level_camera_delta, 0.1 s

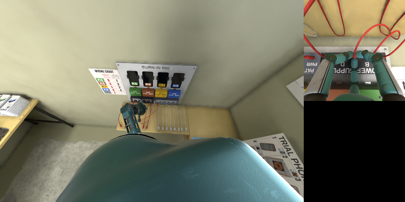R -85 753 444, 6 67 74, -84 -37 40, 10, tips 0 -12 151, 11 6 151, -13 8 151. Base. Head -30 57. Camera 855, 0 84 54, 100 0 0

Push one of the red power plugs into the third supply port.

R500500502500500500490t500509496i490490493m510494494 B500500500
